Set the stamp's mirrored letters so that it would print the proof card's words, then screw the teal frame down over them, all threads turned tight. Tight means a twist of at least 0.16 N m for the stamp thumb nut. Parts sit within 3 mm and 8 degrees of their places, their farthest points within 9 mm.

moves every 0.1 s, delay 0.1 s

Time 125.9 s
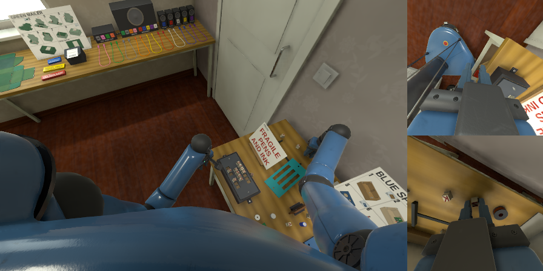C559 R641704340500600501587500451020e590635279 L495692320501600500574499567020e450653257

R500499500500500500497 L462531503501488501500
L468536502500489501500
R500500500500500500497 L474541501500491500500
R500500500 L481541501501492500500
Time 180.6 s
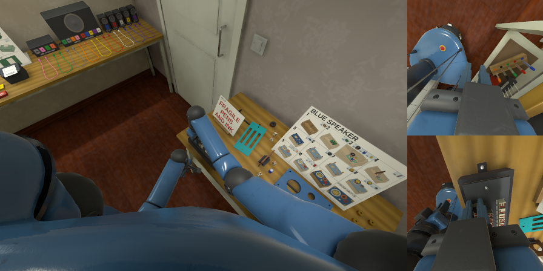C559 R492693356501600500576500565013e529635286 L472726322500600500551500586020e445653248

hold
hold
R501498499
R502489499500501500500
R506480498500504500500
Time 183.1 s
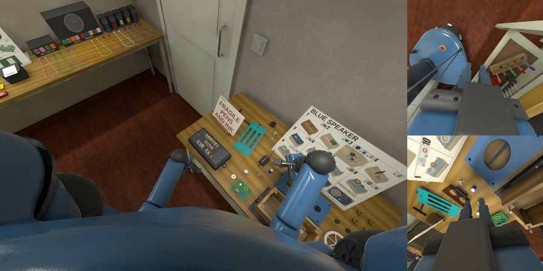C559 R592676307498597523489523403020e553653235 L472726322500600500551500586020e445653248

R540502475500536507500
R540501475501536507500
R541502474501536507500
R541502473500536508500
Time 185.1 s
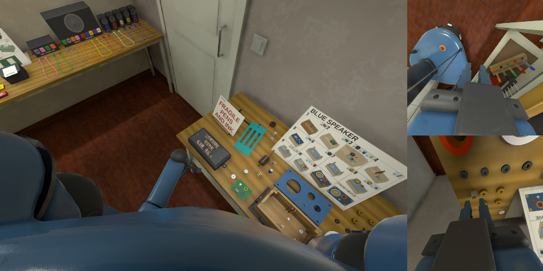C559 R680695243523595521432500573020e587647235 L472726322500600500551500586020e445653248

R500501500500500500500
hold
hold
R501509501500501500500
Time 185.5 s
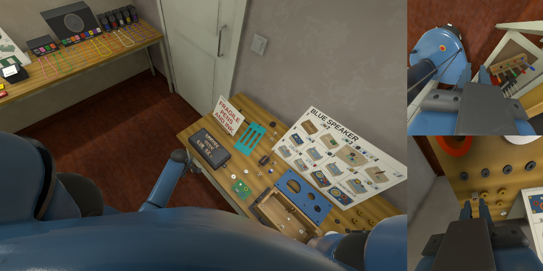C559 R680695243523595521432500573020e587647235 L472726322500600500551500586020e445653248

R502518501500502500500
R501519501
R500515501500500500497
R500509500500500500500
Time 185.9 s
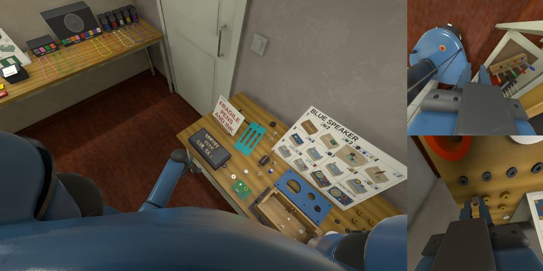C559 R680702244523595521433500575020e587647236 L472726322500600500551500586020e445653248

R500503500
hold
R500500500500500500497
hold
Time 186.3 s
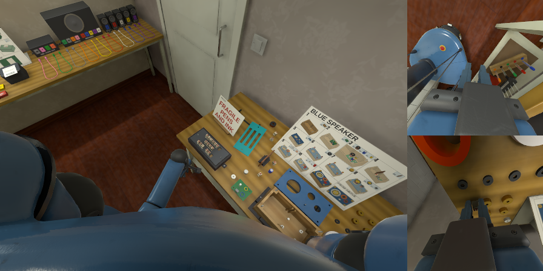C559 R680704244523595521433500575015e587647236 L472726322500600500551500586020e445653248

R500500500500500500497
hold
hold
R500493500
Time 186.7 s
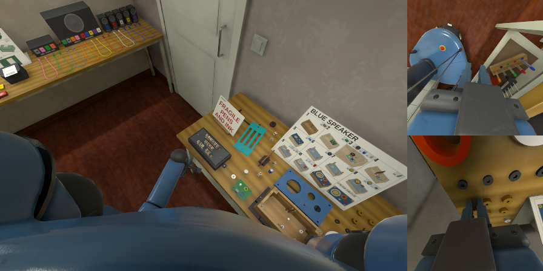C559 R680704244523595521433500575013e587647236 L472726322500600500551500586020e445653248

R499486500
R497480502500499500500
R494477506500498500500
R484477516500495499500
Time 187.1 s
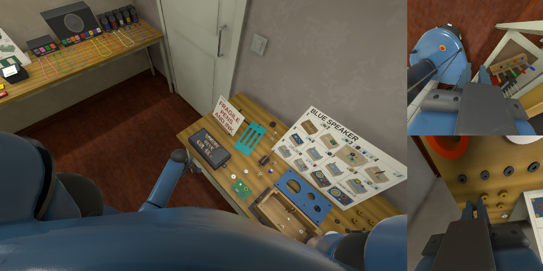C559 R679696245523595521432500574013e586648236 L472726322500600500551500586020e445653248

R473478525500493499500
R464481534500491499500
R457484539501490499500
R454487541501489500500
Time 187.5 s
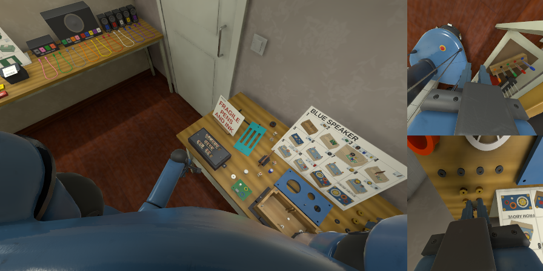C559 R664687259522595524423502564013e574651239 L472726322500600500551500586020e445653248

R453489541501487500500
R452492541501486499500
R450493541501485499500
R449494539501484499500
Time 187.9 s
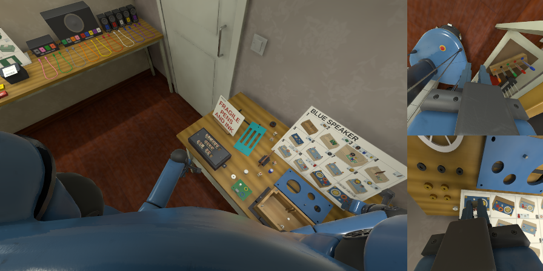C559 R643683277518594529412503547013e559653239 L472726322500600500551500586020e445653248

R449495538501483499500
R448496538502482499500
R447496538502481499500
R446497537502480499500
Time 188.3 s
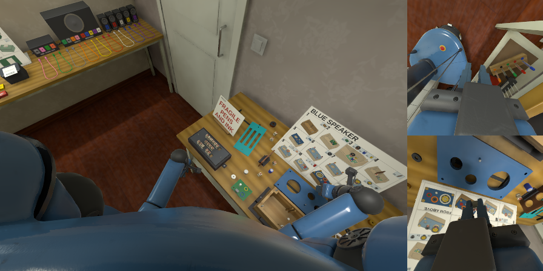C559 R623681292513593533403504526013e551653235 L472726322500600500551500586020e446653248

R445497536502480499500
R445498535502480499500
R445498534502480500500
R444499532503480500500
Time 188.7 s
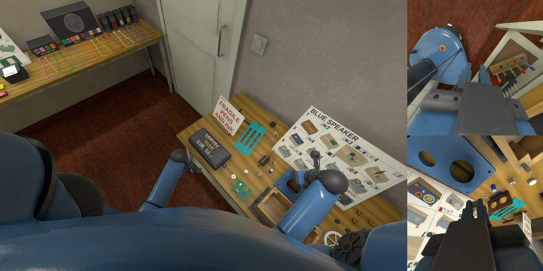C559 R596679309503592538401507492013e547652228 L472726322500600500551500586020e446653248

R443499532503481500500
R442499531502482500500
R442500530502483500500
R442501529502484501500
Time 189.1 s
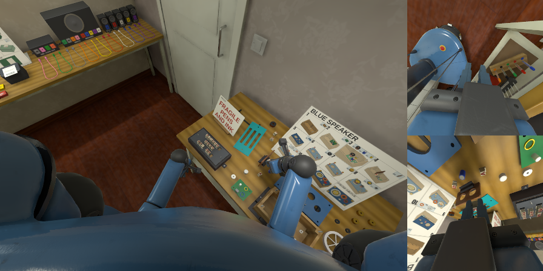C559 R570679323493591540406508466013e552653227 L472726322500600500551500586020e445653248

R441502528502485501500
R441502527502487500500
R441503525502488501500
R443503523502489501500
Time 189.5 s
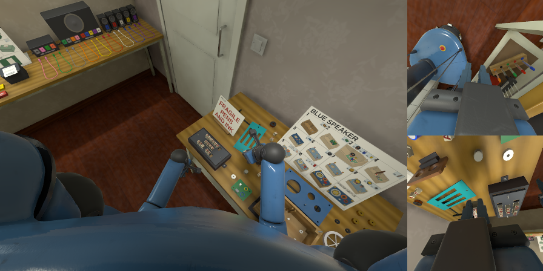C559 R547680333486591540414509449013e554653233 L472726322500600500551500586020e445653248

R447504522501490501500
R455506518501492501500
R465507514501494501500
R478509508501496500500
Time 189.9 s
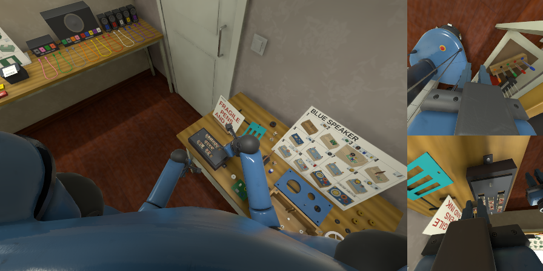C559 R525683342480590539422510438013e553653244 L473726322500600500551500586020e446653247

R490509504
R496506501500499501500
R499503500
hold
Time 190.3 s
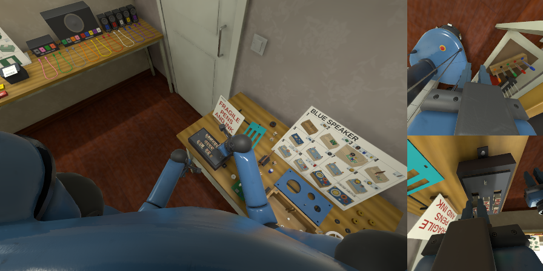C559 R522685343479590539424510436013e553653245 L472726322500600500551500586020e445653248

hold
R500500500
hold
R500500500
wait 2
R501507501
R501513501
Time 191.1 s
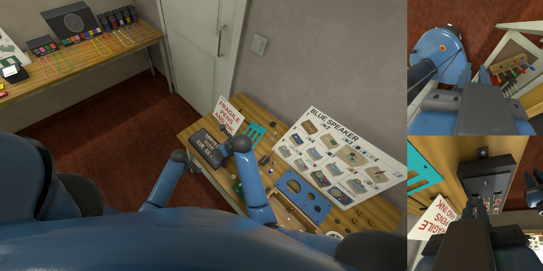C559 R522686343479590539424509436013e553653245 L472726322500600500551500586020e445653248

R501512500
R500508500
R500505500
R500503499
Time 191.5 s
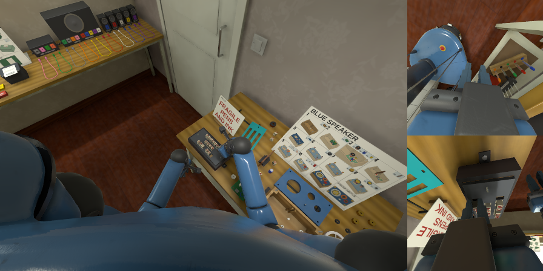C559 R522691343479590539424509436013e553653244 L472726322500600500551500586020e445653248

R500502498
R500501498
R500501499495500499500
R500502500490500499500
